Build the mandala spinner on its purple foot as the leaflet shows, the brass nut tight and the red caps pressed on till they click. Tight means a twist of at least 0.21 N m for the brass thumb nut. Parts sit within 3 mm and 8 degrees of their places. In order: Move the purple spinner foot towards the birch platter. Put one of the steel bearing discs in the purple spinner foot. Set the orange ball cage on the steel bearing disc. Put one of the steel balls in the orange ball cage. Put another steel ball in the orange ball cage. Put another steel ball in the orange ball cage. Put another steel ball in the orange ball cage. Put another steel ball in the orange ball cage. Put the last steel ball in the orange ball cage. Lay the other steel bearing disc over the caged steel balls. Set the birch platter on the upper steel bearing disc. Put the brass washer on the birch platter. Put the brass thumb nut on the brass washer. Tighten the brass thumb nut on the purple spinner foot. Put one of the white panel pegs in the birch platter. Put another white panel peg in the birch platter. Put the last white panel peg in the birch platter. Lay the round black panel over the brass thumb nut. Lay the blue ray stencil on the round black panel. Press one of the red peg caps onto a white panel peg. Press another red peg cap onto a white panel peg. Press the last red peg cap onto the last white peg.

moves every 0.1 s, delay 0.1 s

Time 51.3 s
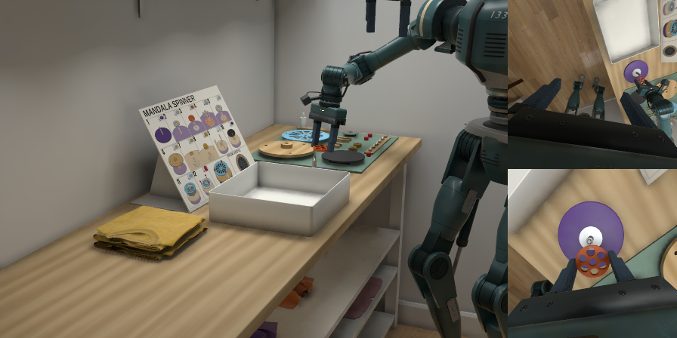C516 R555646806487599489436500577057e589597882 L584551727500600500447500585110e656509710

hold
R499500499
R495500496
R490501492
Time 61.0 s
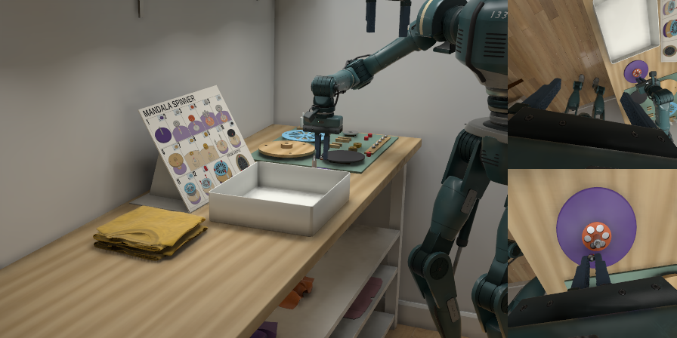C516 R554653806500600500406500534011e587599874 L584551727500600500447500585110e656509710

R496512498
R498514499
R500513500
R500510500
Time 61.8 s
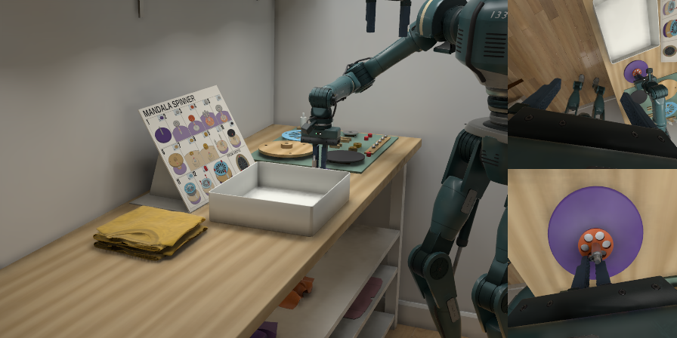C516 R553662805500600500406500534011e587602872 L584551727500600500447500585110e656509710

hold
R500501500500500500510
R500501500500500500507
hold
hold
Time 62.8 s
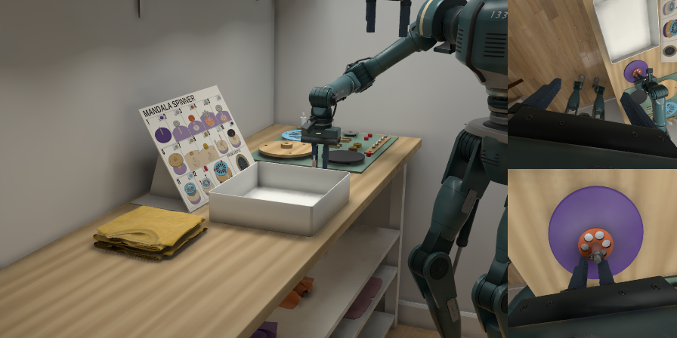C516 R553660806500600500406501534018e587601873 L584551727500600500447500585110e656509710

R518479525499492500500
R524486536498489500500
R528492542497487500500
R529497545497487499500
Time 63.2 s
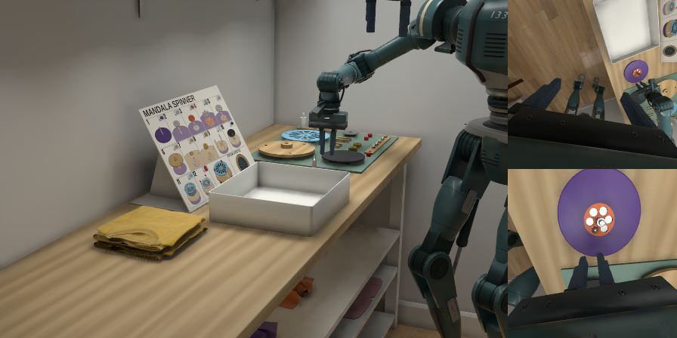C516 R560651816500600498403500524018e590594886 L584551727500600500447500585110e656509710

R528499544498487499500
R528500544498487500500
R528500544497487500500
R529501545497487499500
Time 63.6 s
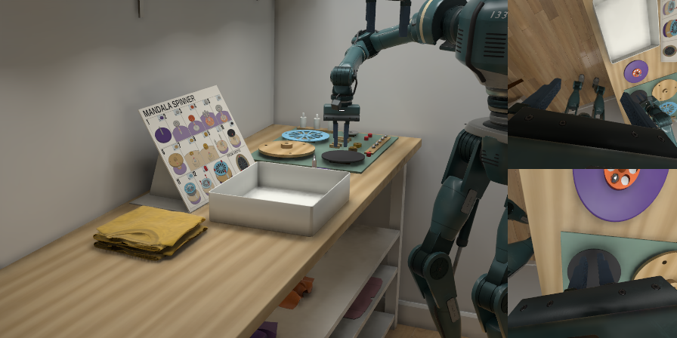C516 R573650835501600494400501505018e598575906 L584551727500600500447500585110e656509710

R529501545497487499500
R529501545497487500500
R528501545498488500500
R529501545498487500500
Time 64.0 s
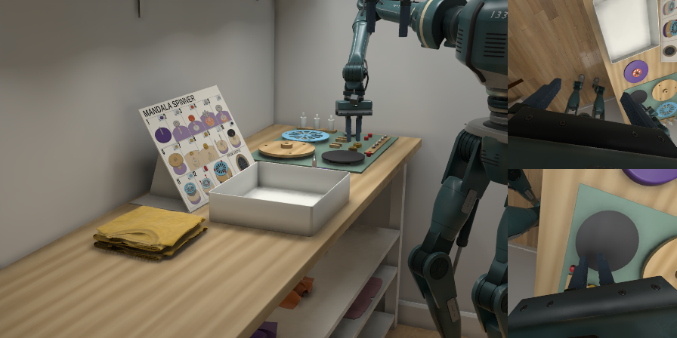C516 R586651854503599490401501486018e602544911 L584551727500600500447500585110e656509710

R529501544497487499500
R529502544497487499500
R528504544497488500500
R523505534498490500500
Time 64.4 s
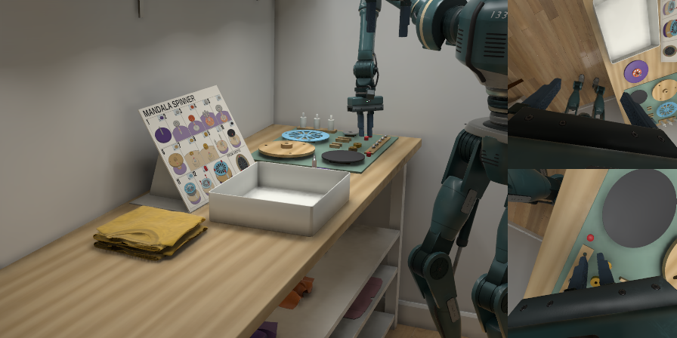C516 R597651871505599487405501470018e603526906 L584551727500600500447500585110e656509710

R516505524499493499500
R508504512
R503502504500499500500
hold
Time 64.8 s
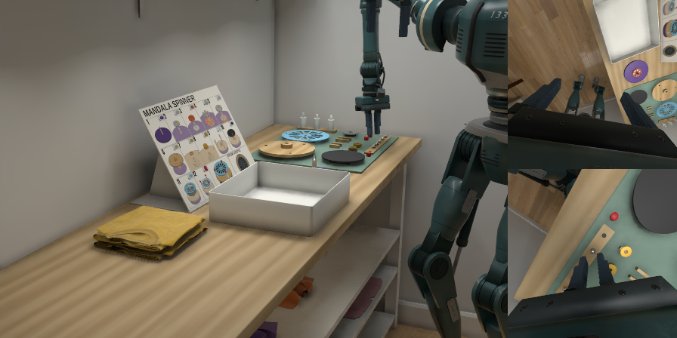C516 R605653884507599485409500458018e601524904 L584551727500600500447500585110e656509710

hold
R499500499500500499510
hold
R500500501
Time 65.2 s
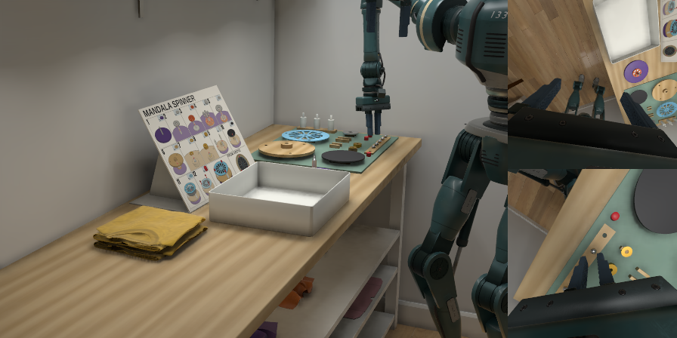C516 R605653884507598484409500458022e601524904 L584551727500600500447500585110e656509710

hold
R500501500
R499509499
R499517500
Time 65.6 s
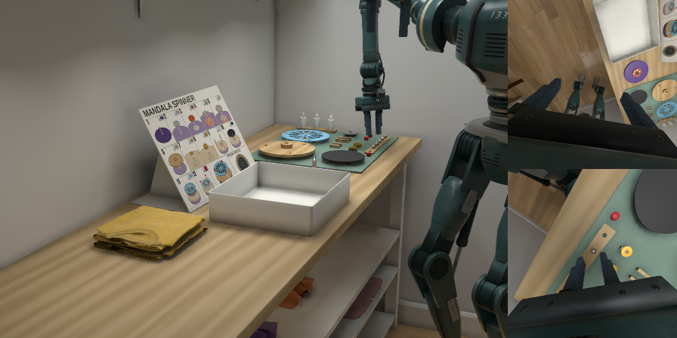C516 R605653884508598484409500458028e600524903 L584551727500600500447500585110e656509710

R500520500
R500518500
R500516499
R499513500
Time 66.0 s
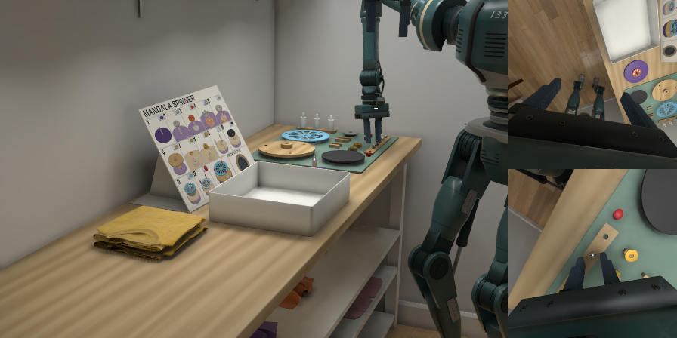C516 R605660884508598484409500458028e603533909 L584551727500600500447500585110e656509710

R499507500
R500502501
hold
hold
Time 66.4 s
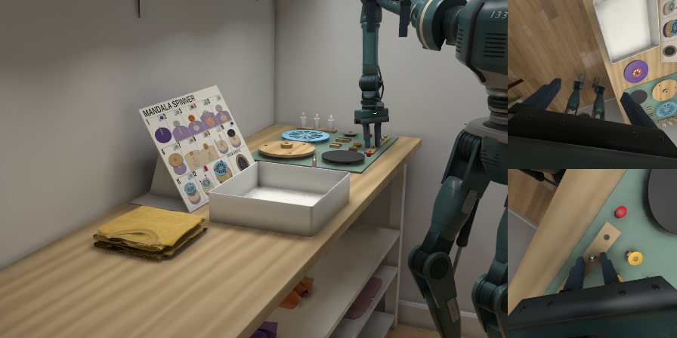C516 R605664884508598484409500458028e603537910 L584551727500600500447500585110e656509710

R500500500500499500471
hold
R500500500500500500500
hold
hold
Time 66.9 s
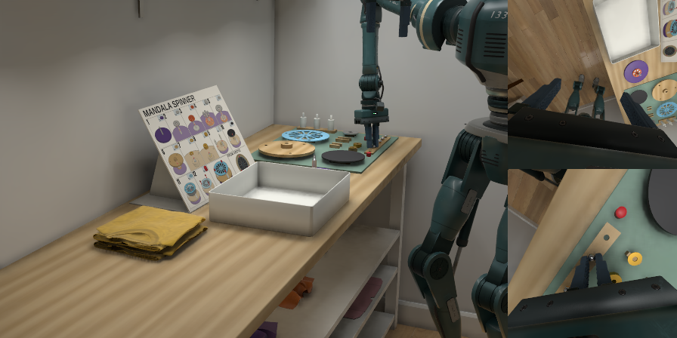C516 R605664884508598484410500457013e603536910 L584551727500600500447500585110e656509710

hold
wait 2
R500489499
R497479496501500500500
R488476485501500501500
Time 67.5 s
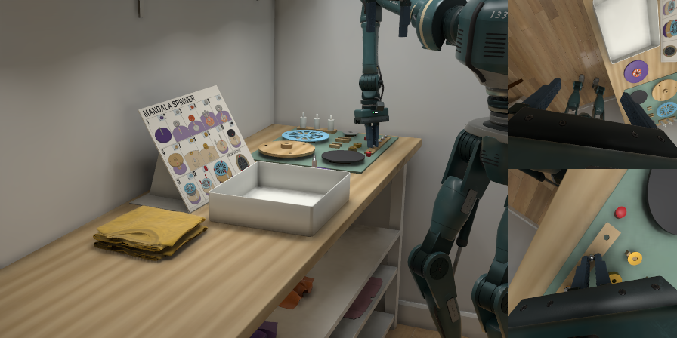C516 R605662884508598484410500457012e603535910 L584551727500600500447500585110e656509710

R480481473502500501500
R472487464502500501500
R468492459502501501500
R467494457502501501500
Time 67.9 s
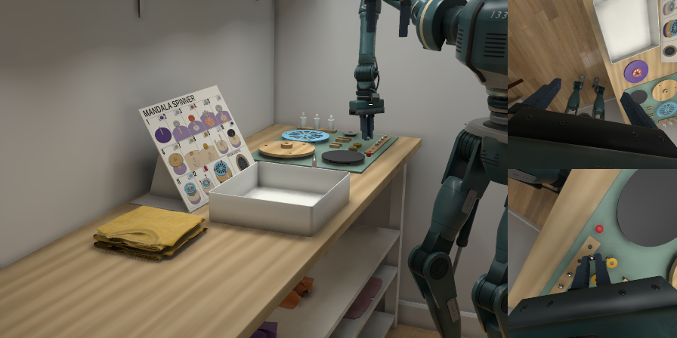C516 R597654874507599487410501457011e603530907 L584551727500600500447500585110e656509710

R467496457502500502500
R467497458502500502500
R467498458502501501500
R468498459502501501500
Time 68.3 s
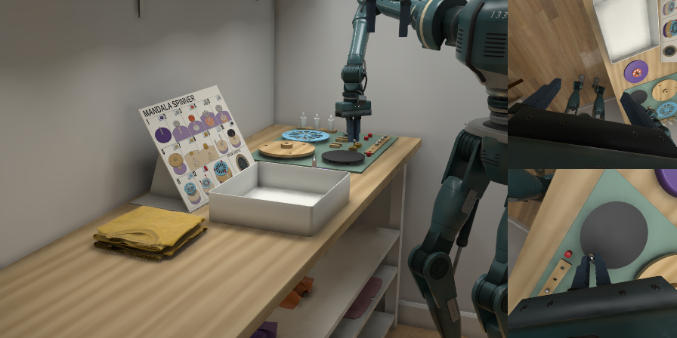C516 R583652856505599491410500457011e601545911 L584551727500600500447500585110e656509710

R468498459503500501500
R468499460503500501500
R467499459503500502500
R468498458503500502500
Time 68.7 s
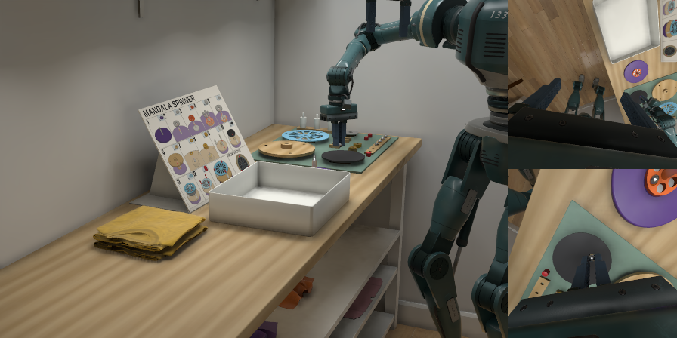C516 R569652838504600494410501457011e599576907 L584551727500600500447500585110e656509710

R469498458503500501500
R469500458502500501500
R470502460502500501500
R476503468502500501500
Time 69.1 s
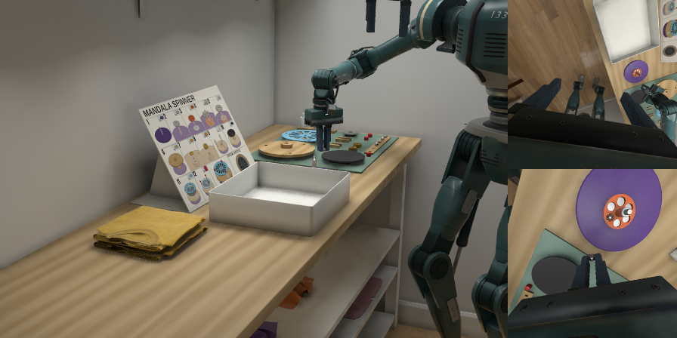C516 R555651820502600498410501457011e591595887 L584551727500600500447500585110e656509710

R483504478
R491503489
R497502497500500501500
hold
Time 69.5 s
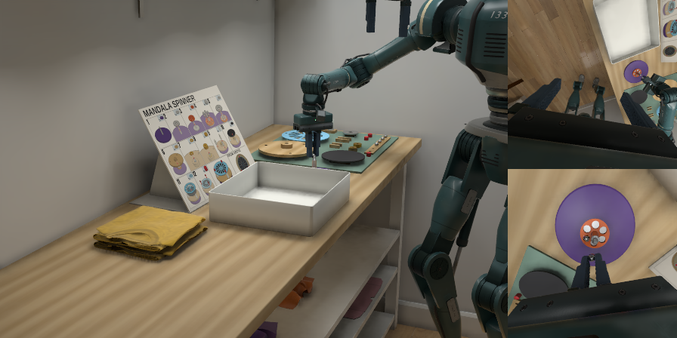C516 R548652810501600500410501457011e586598874 L584551727500600500447500585110e656509710

hold
R500501498
R500502495
R500504494
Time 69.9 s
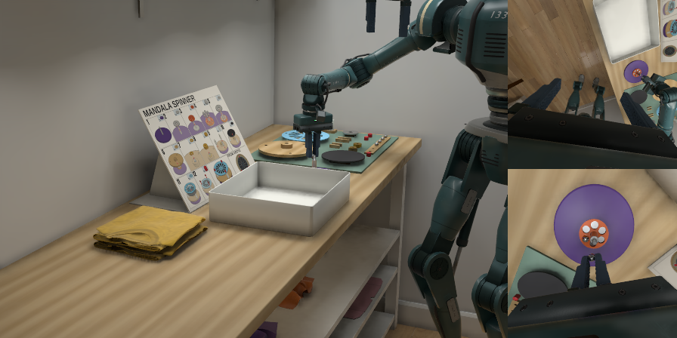C516 R547653810500600500410500457011e586598874 L584551727500600500447500585110e656509710

R500507495
R500512497
R500515498
R500513499
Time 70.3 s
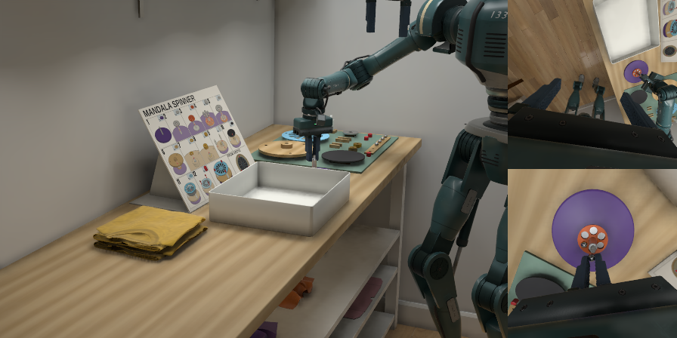C516 R547656808501600500410501457011e586600872 L584551727500600500447500585110e656509710

R500510500
R500509500
R500509500
hold
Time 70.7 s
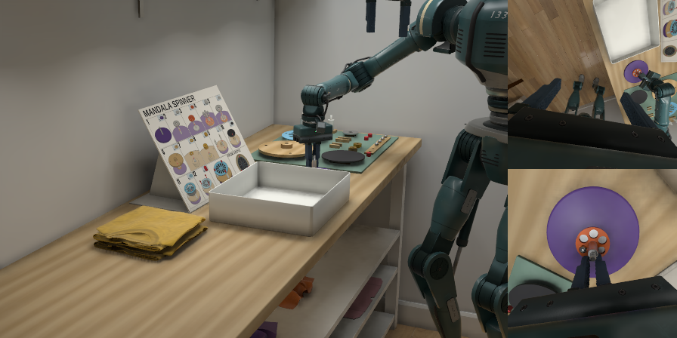C516 R547661807500600500410500457011e587601871 L584551727500600500447500585110e656509710

hold
hold
R500502500501500500510
R500502500501500500508
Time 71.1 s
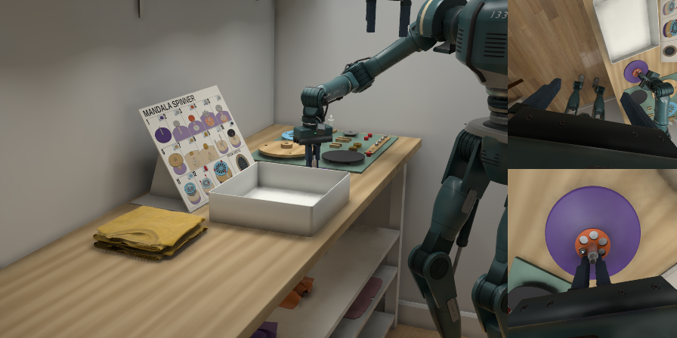C516 R547662807500600500410500457011e587601871 L584551727500600500447500585110e656509710

hold
hold
R500502501
hold
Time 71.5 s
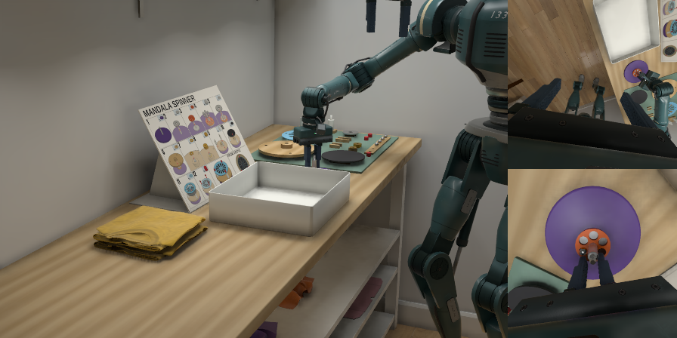C516 R547662807500600500410500457019e587601871 L584551727500600500447500585110e656509710

hold
R500490503
R501479508
R507474517499500500500
R516478526498500499500
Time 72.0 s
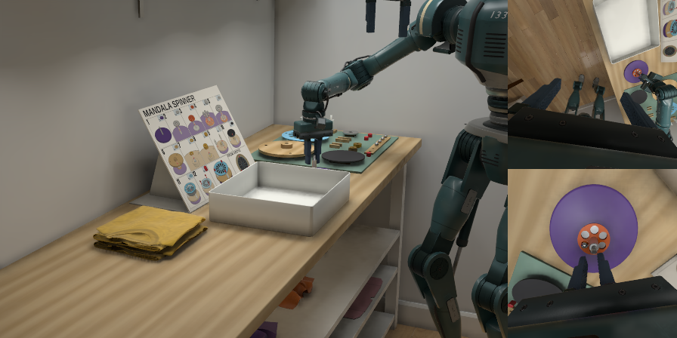C516 R548656809500600500410500457019e586600873 L584551727500600500447500585110e656509710

R524486535498500499500e515486542
R528492539498500499500
R531497542498500499500
R532498543498500499500
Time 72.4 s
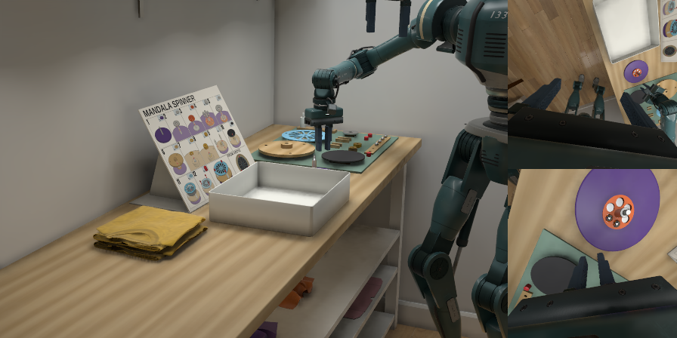C516 R558651825501600497410500457019e592593890 L584551727500600500447500585110e656509710

R532500542498500499500
R532500541497500499500
R532500541
R532500541498499498500
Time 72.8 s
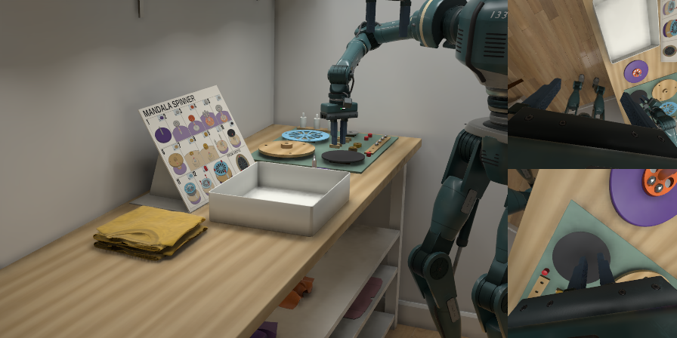C516 R571651841502600494410499457019e600572908 L584551727500600500447500585110e656509710

R533501541498499498500
R532500542497500499500
R532500543497500499500
R532500543498500499500
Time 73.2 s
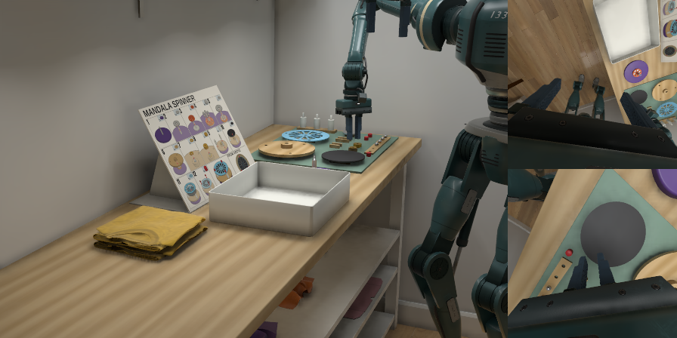C516 R585651858504599491410500457019e600538909 L584551727500600500447500585110e656509710

R532501542498500499500
R532502542498500498500
R533503542498499498500
R531504540498499499500
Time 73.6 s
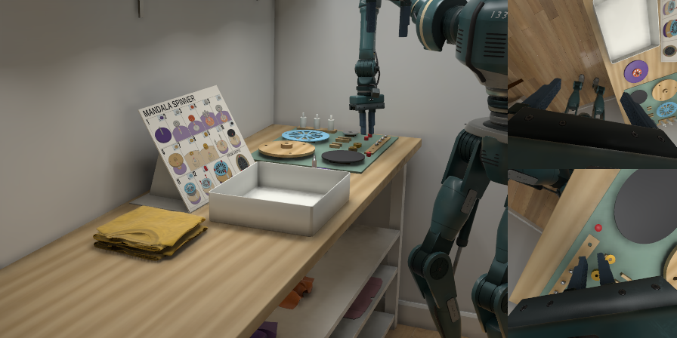C516 R599651877506599487409500458019e602524905 L584551727500600500447500585110e656509710

R525504533498500499500
R518505523
R510504512500500499500
hold
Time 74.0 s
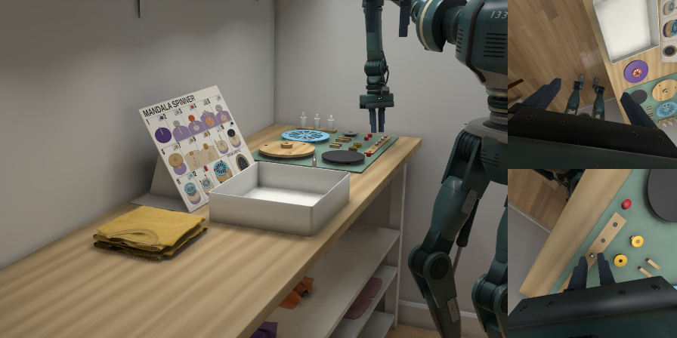C516 R610652891507599484409500458019e602523904 L584551727500600500447500585110e656509710

hold
hold
R500500500
R500500500500500500509
hold
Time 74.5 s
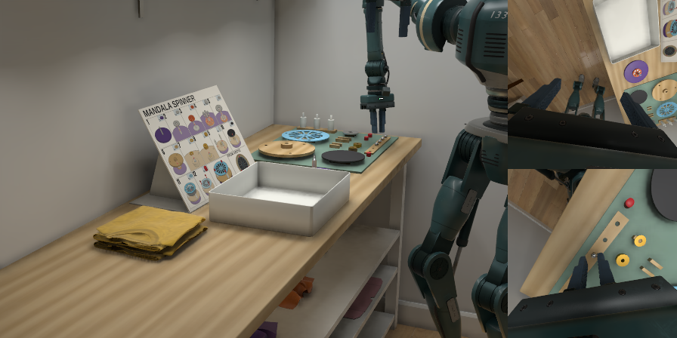C516 R610653891507599484409500458019e602523904 L584551727500600500447500585110e656509710

hold
hold
R500501500
R499509500
R499517500
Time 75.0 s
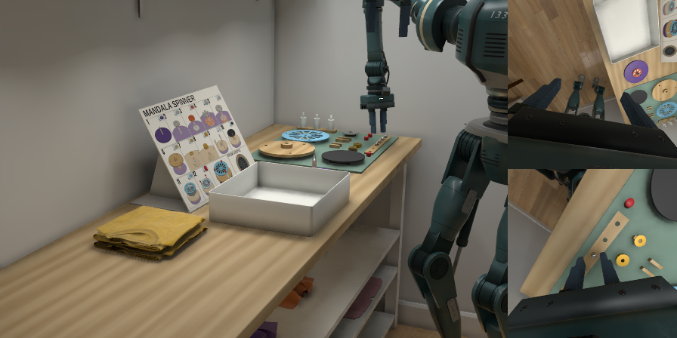C516 R610653891507599484409500457028e602523904 L584551727500600500447500585110e656509710

R500520500
R500519500
R500516500
R499513501
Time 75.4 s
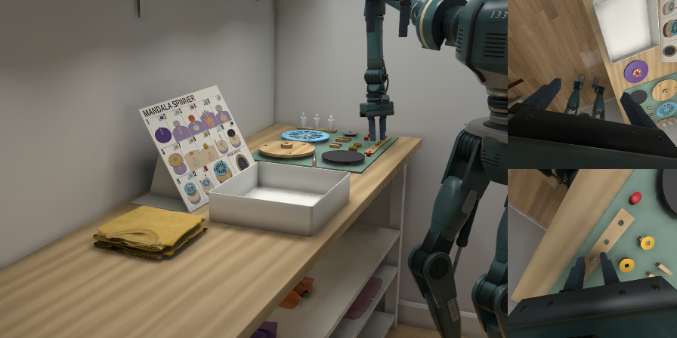C516 R610660891507598484410500457028e605532910 L584551727500600500447500585110e656509710

R500508501
hold
R500500500
hold
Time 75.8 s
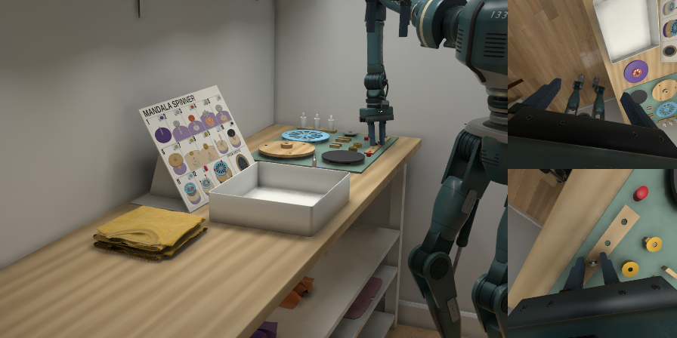C516 R610664891507599484410500457028e606535912 L584551727500600500447500585110e656509710

R500500500500500500471
hold
hold
hold
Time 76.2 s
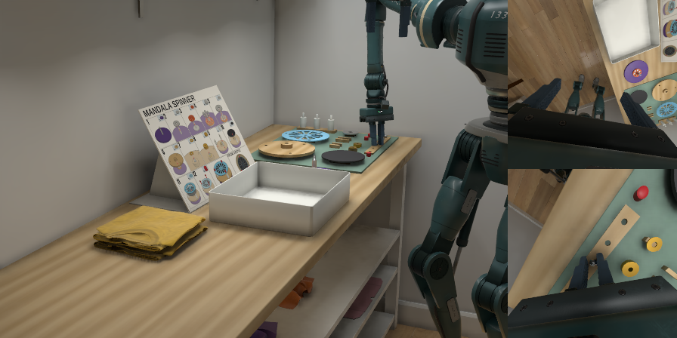C516 R610664891507599484410500457014e606535912 L584551727500600500447500585110e656509710

hold
hold
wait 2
R499490499
R497479496
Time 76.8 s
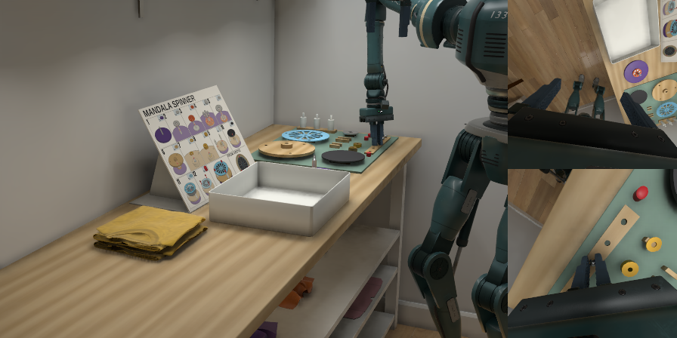C516 R610664891507599484410500457012e606535912 L584551727500600500447500585110e656509710

R490476483501500501500
R483480470
R477485461502500501500
R475489458
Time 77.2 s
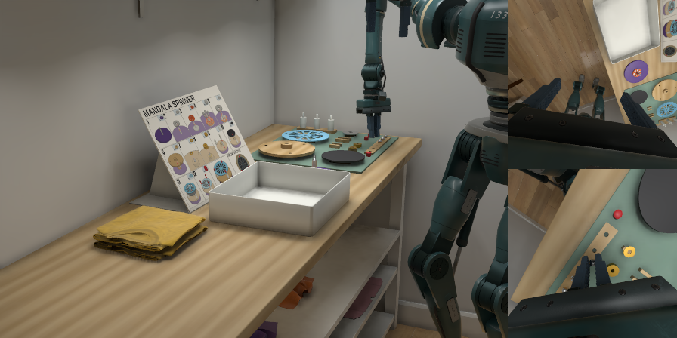C516 R605654883506599486410500457011e607528909 L584551727500600500447500585110e656509710

R472493455502500501500
R472494454
R472495454501501502500
R473495455502501502500
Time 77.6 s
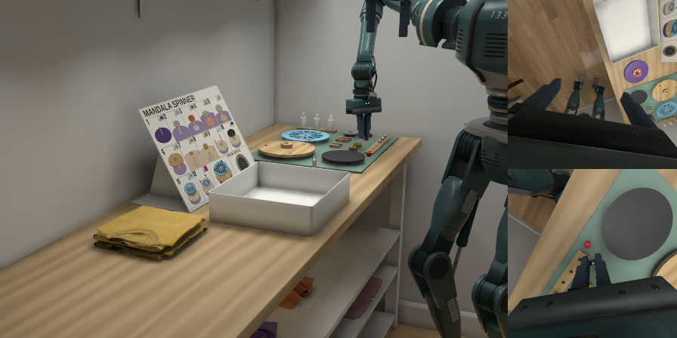C516 R595652866506599489410500457011e606535912 L584551727500600500447500585110e656509710

R472495455
R472496455502500501500
R473496455502500501500
R473496455502500501500
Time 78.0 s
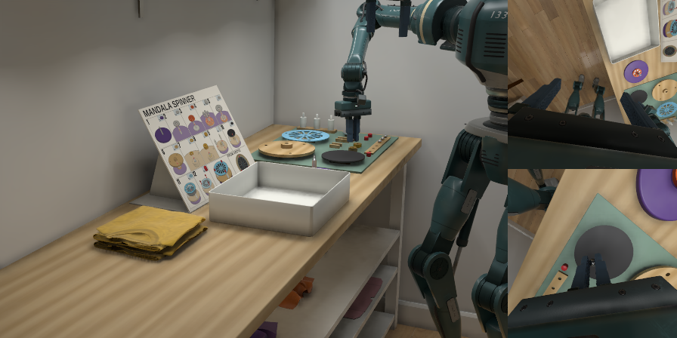C516 R582650844504600492410500457011e601554912 L584551727500600500447500585110e656509710

R473496456502501501500
R474496456502501501500
R474496456502500501500
R473496455502500501500
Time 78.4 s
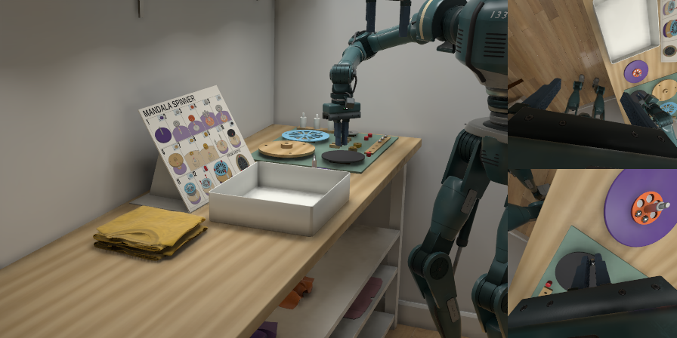C516 R570648825503600495409500458011e594579901 L584551727500600500447500585110e656509710

R473496455502500501500
R474497455502500501500
R474498456502500502500
R475500458
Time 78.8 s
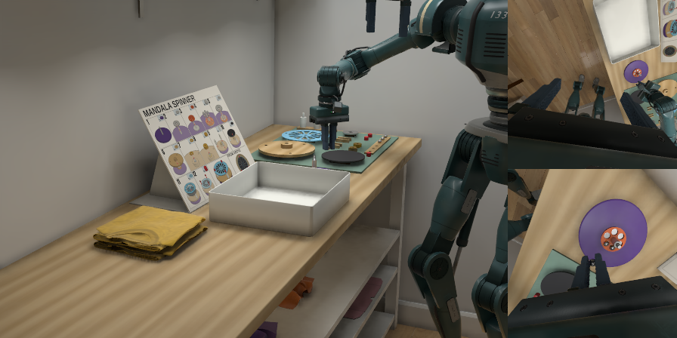C516 R558646806502600498410500457011e585592880 L584551727500600500447500585110e656509710

R480502466501500501500
R485503476501500501500
R492503488
hold
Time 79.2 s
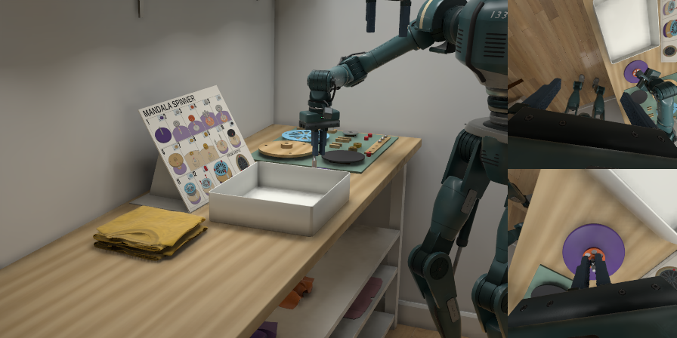C516 R550647793500600500410500457011e580595863 L584551727500600500447500585110e656509710

hold
R500500500
R500500500
R500501502
R499502504
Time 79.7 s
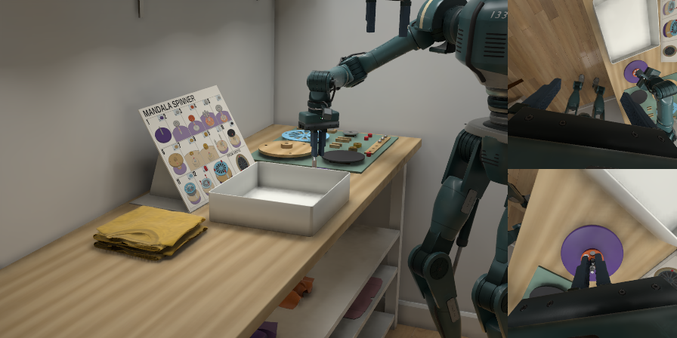C516 R550647793500600500410500457011e580595862 L584551727500600500447500585110e656509710

R499504505
R499507505
R499512505
R499516504
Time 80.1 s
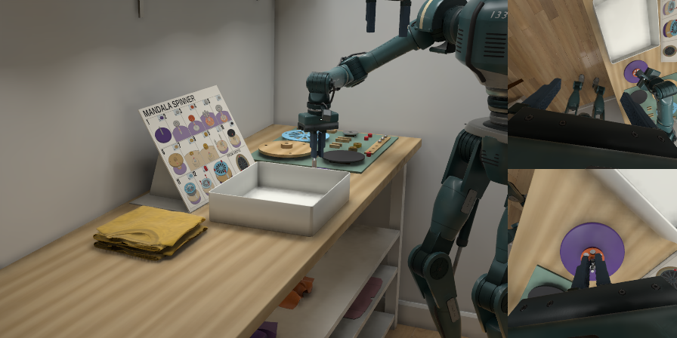C516 R550649795500600500410500457011e580596864 L584551727500600500447500585110e656509710

R500520503
R500523502
R500518501
R500512500
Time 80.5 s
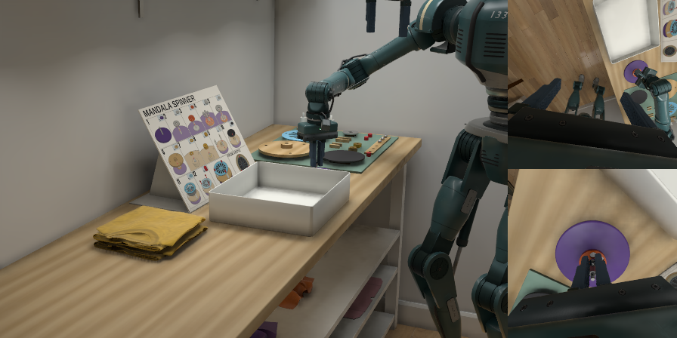C516 R550657796500600500410500457011e582598864 L584551727500600500447500585110e656509710

R500508500
R500507500
R500504500
hold
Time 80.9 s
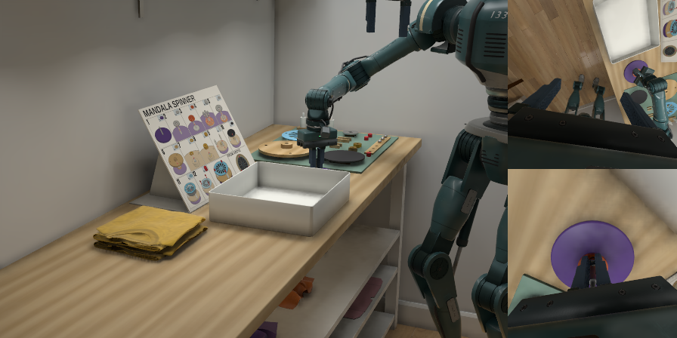C516 R550661796500600500410500457011e582599864 L584551727500600500447500585110e656509710

hold
hold
R500501500500500500510
R500501500500500500507
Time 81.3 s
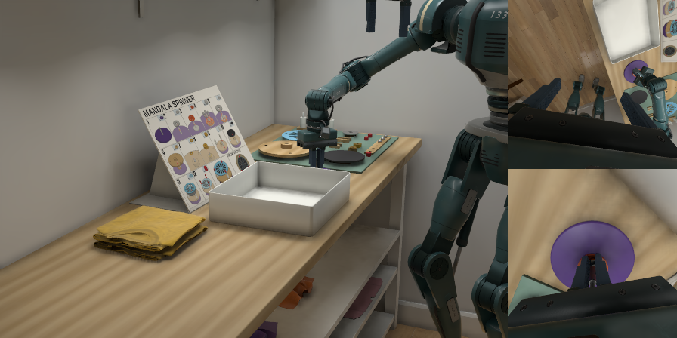C516 R550662796500600500410500457011e582599864 L584551727500600500447500585110e656509710

hold
hold
hold
hold
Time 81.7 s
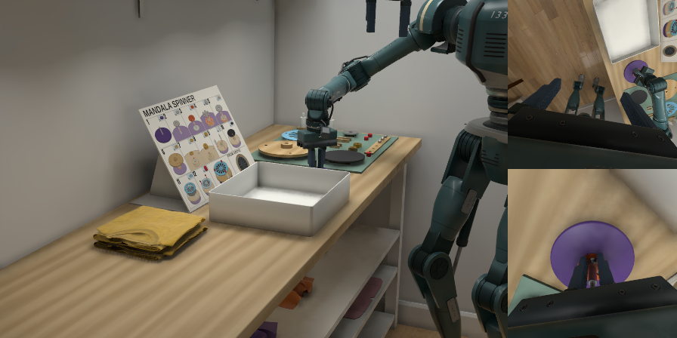C516 R550662796500600500410500457018e582599864 L584551727500600500447500585110e656509710

R500487498500500500510
R501473497
R503462500
R508461507500501500500
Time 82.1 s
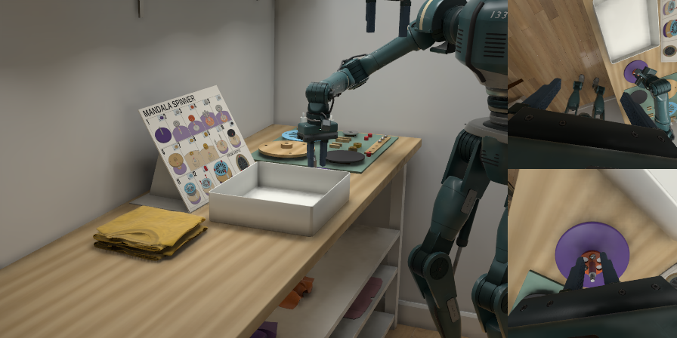C516 R550654795500600499410500457028e581597864 L584551727500600500447500585110e656509710

R515467521499502499500
R523478535498503499500
R527488544498504499500
R528493547498503499500
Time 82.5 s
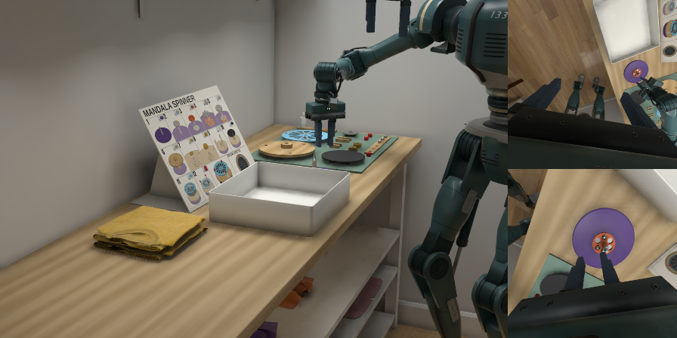C516 R557642806500600497408499460028e582592875 L584551727500600500447500585110e656509710

R529497548498503499500
R529500548498503499500
R528502548498503499500
R528503548498503499500
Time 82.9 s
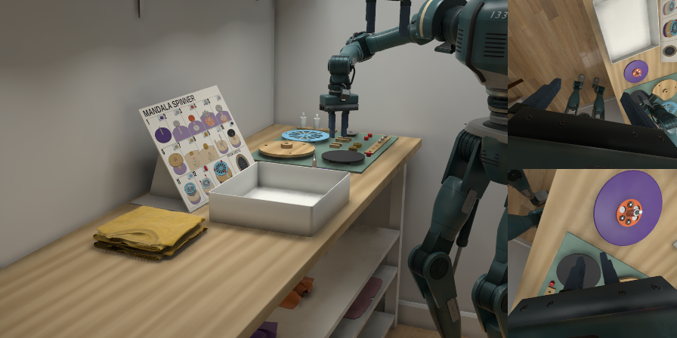C516 R570641826501600494406499465028e591580898 L584551727500600500447500585110e656509710

R528503547498503499500
R528503548499503499500
R528504548499503499500
R527504548498503499500
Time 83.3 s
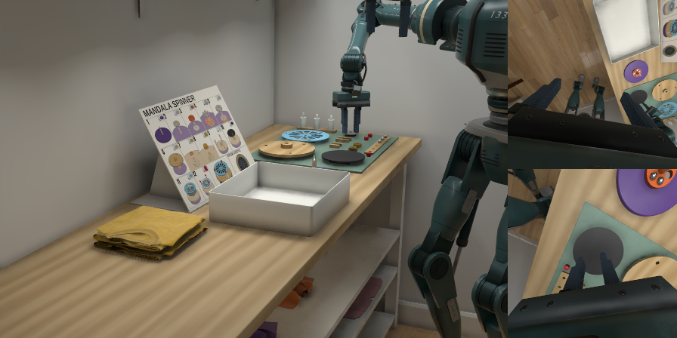C516 R582642847502600492405499469028e601553912 L584551727500600500447500585110e656509710

R528505548498503499500
R528505548498503499500
R528506547498502499500
R528507547498502499500
